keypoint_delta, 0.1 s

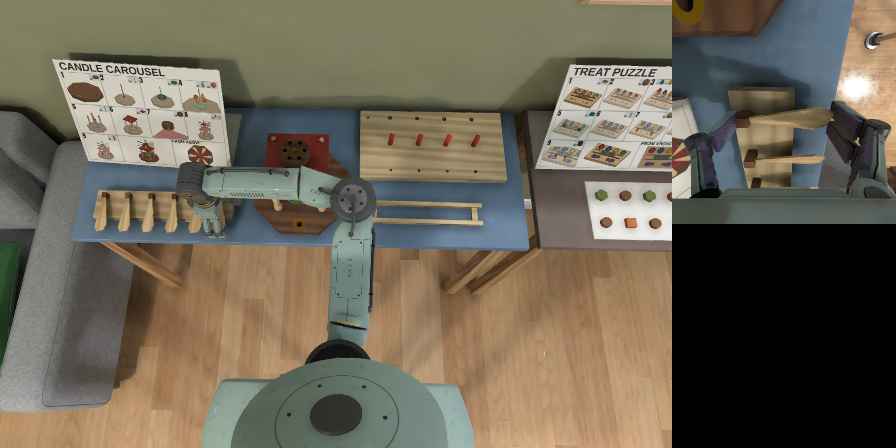R -318 1199 452, 0 100 6, -2 6 -100, 106. Base. Camera 1236, 0 94 33, 100 0 0

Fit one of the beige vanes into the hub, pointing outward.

R500495500500500492500500508 B500500500
